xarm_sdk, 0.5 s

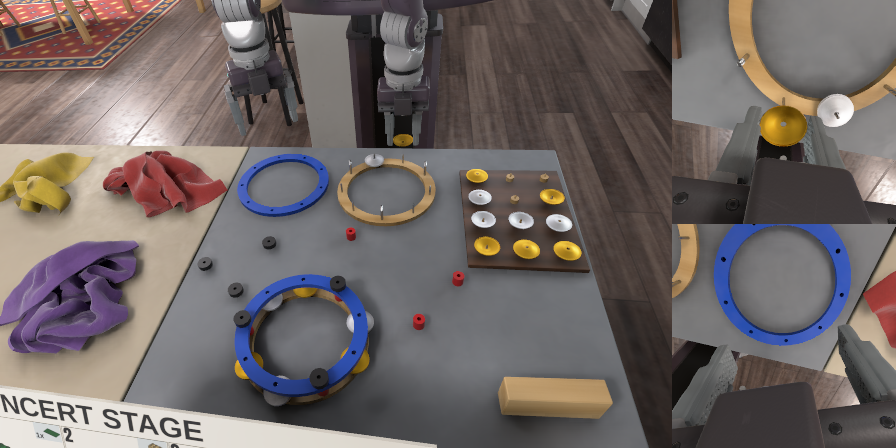R 314 -227 150, 0 1 -100, 43 -90 -1, 94. L 267 37 76, 0 0 -100, 1 -100 0, 41. Base. Camera 1015 57 592, -68 -17 -71, -14 98 -10
right.set_servo_cartesian([314.1, -226.9, 150.2, -179.6, 0.0, 25.7])
right.set_gripper_position(850)
left.set_servo_cartesian([266.9, 36.5, 76.3, -179.9, -0.2, 0.7])
left.set_gripper_position(372)
base.move(0.0, 0.0, 0.0)

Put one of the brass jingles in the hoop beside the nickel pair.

right.set_servo_cartesian([314.2, -227.2, 150.1, -179.6, 0.0, 25.7])
left.set_servo_cartesian([267.0, 36.7, 45.0, -179.9, -0.2, 0.6])
left.set_gripper_position(336)
base.move(-0.2, -0.2, 0.0)
